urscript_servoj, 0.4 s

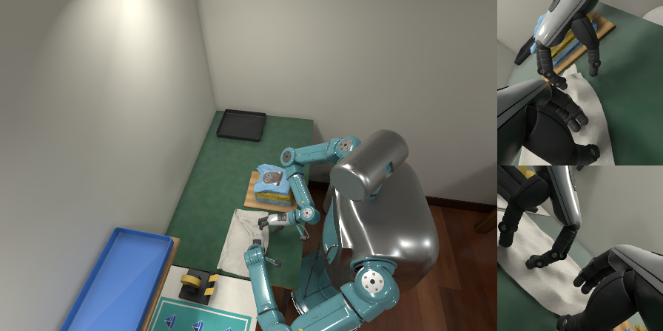R joints 57 28 -108 128 -20 -106 103, 381 -79 35, 40 -1 -92, 92 -4 40, 44, tips 15 17 125, 21 76 125, 4 76 125. L joints 69 33 -89 103 73 -46 -18, 411 19 23, 1 0 -100, -8 100 -1, 30, tips 15 -25 124, 21 -69 125, 4 -69 125. Torso joints 282. Base. Camera 356 466 1195, 10 -61 -78, -99 -9 -5
servoj([0.9939, 0.4839, -1.8865, 2.2386, -0.3518, -1.8517, 1.8000]) # right
rq_move(138) # right
set_thumb([0.015, 0.017, 0.125]) # right
set_index([0.021, 0.076, 0.125]) # right
set_middle([0.004, 0.076, 0.125]) # right
servoj([1.2125, 0.5678, -1.5503, 1.8016, 1.2767, -0.7960, -0.3091]) # left
rq_move(176) # left
set_thumb([0.015, -0.025, 0.124]) # left
set_index([0.021, -0.069, 0.125]) # left
set_middle([0.004, -0.069, 0.125]) # left
set_torso([0.282])
set_base([0.000, 0.000, 0.0000])

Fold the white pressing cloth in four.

servoj([0.9907, 0.4703, -1.8771, 2.2335, -0.3395, -1.8577, 1.7926]) # right
set_thumb([0.015, 0.018, 0.125]) # right
set_middle([0.004, 0.077, 0.125]) # right
servoj([1.2023, 0.5632, -1.5539, 1.7932, 1.2673, -0.7871, -0.3117]) # left
set_thumb([0.015, -0.024, 0.124]) # left
set_middle([0.004, -0.070, 0.125]) # left
set_base([0.000, 0.000, -0.0004])
